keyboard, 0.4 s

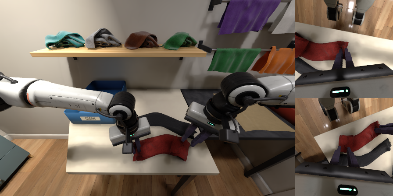R 164 371 205, -15 98 9, -86 -18 47, 26. L -48 435 199, 6 100 2, -95 7 -31, 10. Base. Head 0 38. Camera 451, 0 61 79, 100 0 0

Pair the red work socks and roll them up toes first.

L> a1 s1 x3
